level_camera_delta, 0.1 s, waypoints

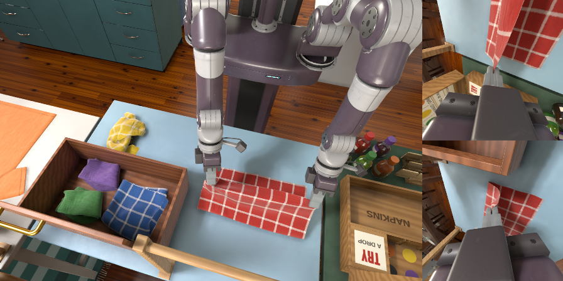R 10 738 334, 2 92 -39, -9 39 91, 2. L 316 733 261, -3 91 -40, 26 40 88, 2. Base. Camera 1657, 1 84 55, 100 -1 0

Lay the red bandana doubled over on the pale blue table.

R508522523498496501498 L506522523495500501498 B500500500
